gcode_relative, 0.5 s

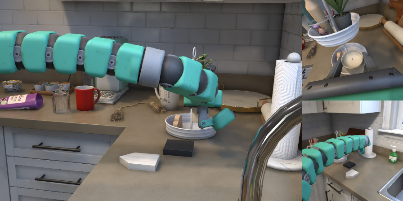R 852 -145 123, 58 67 -46, 76 -66 0, 58. Camera 108 -942 424, 55 80 -26, 83 -56 1

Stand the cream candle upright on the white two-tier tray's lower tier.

G91 G1 X20.1 Y16.4 Z-7.0 A-0.3 B0.1 C-0.4 S48.4
